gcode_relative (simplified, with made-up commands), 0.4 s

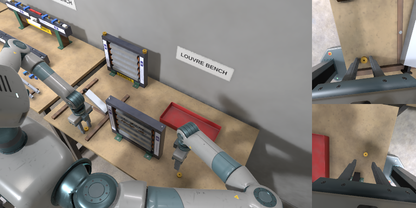R 461 -322 898, 0 0 -100, -100 0 0, 60. L 398 242 774, 0 0 -100, 100 0 0, 42. Base. Camera 0 -437 1902, 54 31 -79, 53 -84 3

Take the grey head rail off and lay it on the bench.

T1 G91 G1 X8.7 Y19.1 Z95.7
